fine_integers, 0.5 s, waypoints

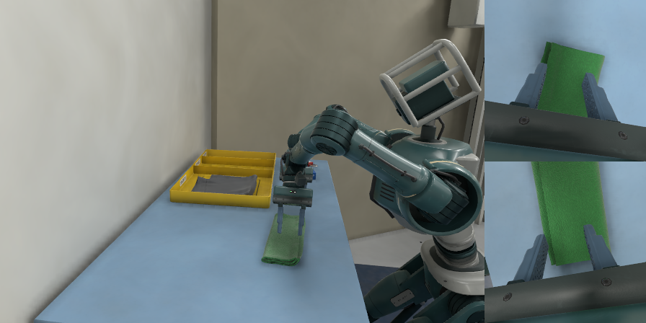R 392 -95 85, 1 45 -89, 100 0 1, 47. L 397 126 83, 2 47 -88, 100 -2 1, 46. Base. Camera 383 1144 555, 15 -95 -26, -99 -16 2
39156,-9487,8468,-19681,-19666,-4719,4678,39681,12636,8318,-19634,-19393,-5080,4642,0,0,0

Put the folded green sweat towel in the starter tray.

40144,-9329,8468,-19279,-19275,-5299,4678,40669,12794,8118,-19215,-18995,-5661,4641,5,-13,-2
